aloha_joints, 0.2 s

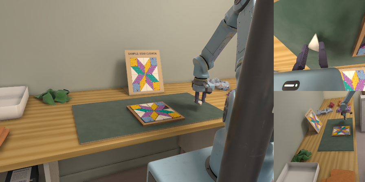R joints 45 40 26 111 -40 40 -8, 489 -215 65, 0 0 -100, 5 100 0, 30. Torso joints 435. Base. Camera -214 424 405, 87 -37 -32, -38 -92 4
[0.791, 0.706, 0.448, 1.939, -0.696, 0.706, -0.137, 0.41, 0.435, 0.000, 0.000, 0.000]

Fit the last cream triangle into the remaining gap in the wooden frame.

[0.627, 0.692, 0.381, 1.939, -0.611, 0.686, 0.167, 0.40, 0.435, 0.000, 0.000, 0.000]
